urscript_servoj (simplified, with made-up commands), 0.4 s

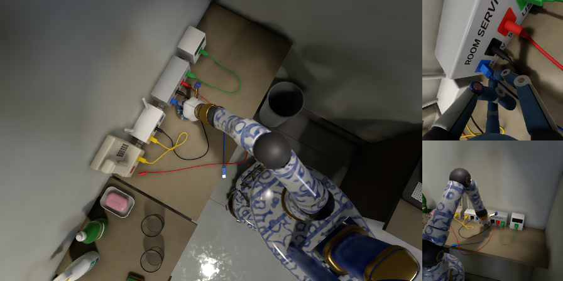R joints -11 38 -4 112 -41 -15 -149, 640 119 46, 63 24 -74, -69 -27 -67, 16, tips 0 29 102, 8 6 146, -8 5 146. Torso joints 529. Base. Camera 332 203 1360, 9 -7 -99, -64 -77 -1
servoj([-0.1974, 0.6591, -0.0670, 1.9621, -0.7073, -0.2693, -2.5965])
rq_move(226)
set_thumb([0.000, 0.029, 0.102])
set_index([0.008, 0.006, 0.146])
set_middle([-0.008, 0.005, 0.146])
set_torso([0.529])
set_base([0.000, 0.000, 0.0000])

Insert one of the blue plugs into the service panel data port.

servoj([-0.1951, 0.6721, -0.0574, 1.9323, -0.7116, -0.2664, -2.5903])
rq_move(250)
set_index([-0.006, -0.006, 0.136])
set_middle([0.006, -0.006, 0.139])
set_base([0.000, 0.000, 0.0001])
